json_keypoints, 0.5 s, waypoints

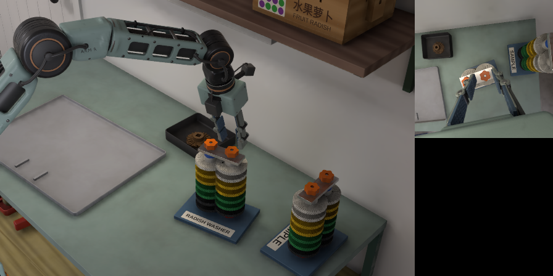R 690 -165 271, 28 5 -96, 18 -98 0, 45. Base. Camera -165 -939 1116, 57 57 -59, 71 -70 0
{"arm": {"points": [656.6, -170.5, 386.0, 684.2, -132.8, 270.8, 695.8, -196.8, 271.0]}, "base": [0.0, 0.0, 0.000]}

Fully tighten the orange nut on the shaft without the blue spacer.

{"arm": {"points": [664.0, -193.5, 352.5, 668.0, -144.2, 238.5, 713.7, -190.5, 238.6]}, "base": [0.0, 0.1, 0.000]}
